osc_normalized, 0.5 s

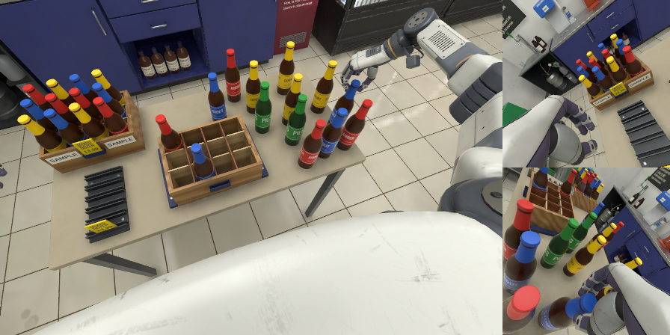R 568 -550 205, 0 0 -100, 57 82 0, 24, tips 15 23 124, 24 63 125, 6 62 125, -10 40 66, -22 39 60. L 501 399 313, 0 0 -100, -98 -18 0, 13, tips 15 -33 125, 24 -61 126, 7 -61 126, -10 -40 66, -21 -39 59. Base. Head -20 61. Camera 112 -23 744, 46 -17 -87, -35 -94 0

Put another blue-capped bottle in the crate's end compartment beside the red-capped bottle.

[0.000, 0.003, 0.208, -0.002, 0.005, -0.020, 0.86, 0.007, 0.083, -0.026, -0.007, -0.040, -0.015, -0.002, -0.038, -0.019, 0.000, 0.000, -0.024, 0.005, -0.001, -0.025, 0.000, 0.000, 0.000, 0.000, 0.000, 0.000, 0.72, 0.000, 0.000, 0.000, 0.000, 0.000, 0.000, 0.000, 0.000, 0.000, 0.000, 0.000, 0.000, 0.000, 0.000, 0.000, 0.000, 0.000, 0.000, 0.000, 0.000]
